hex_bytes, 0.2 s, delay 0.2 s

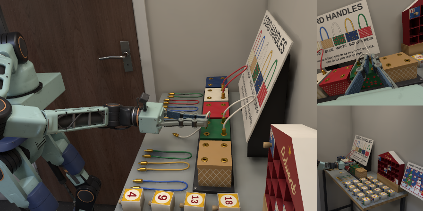R 81 448 754, 98 7 -19, -19 1 -98, 10. Base. Camera 584, -5 45 89, 99 11 0

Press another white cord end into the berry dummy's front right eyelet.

800800800800800800FF0800800800
